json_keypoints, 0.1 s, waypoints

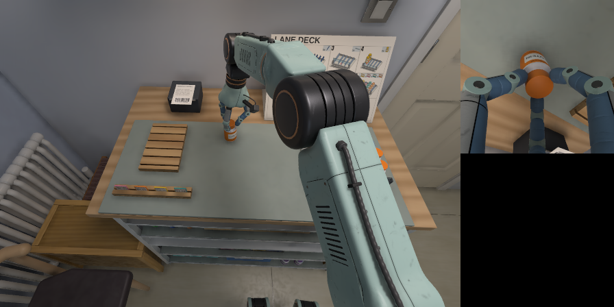R 584 239 948, -10 9 -99, -21 97 11, 31, tips 0 -22 147, 22 13 146, -21 12 147. Base. Head 3 54. Camera 46 214 1512, 59 3 -81, 5 -100 0
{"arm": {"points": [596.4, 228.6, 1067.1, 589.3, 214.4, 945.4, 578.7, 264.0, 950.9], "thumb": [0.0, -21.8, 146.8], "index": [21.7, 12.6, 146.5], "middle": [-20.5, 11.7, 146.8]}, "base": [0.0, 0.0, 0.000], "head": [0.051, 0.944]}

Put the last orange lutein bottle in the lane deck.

{"arm": {"points": [596.7, 228.6, 1067.4, 587.3, 223.1, 946.7, 580.8, 255.6, 950.3], "thumb": [0.0, -8.8, 140.8], "index": [6.7, 4.6, 139.5], "middle": [-5.5, 3.7, 138.8]}, "base": [0.0, 0.4, 0.000], "head": [0.043, 0.943]}
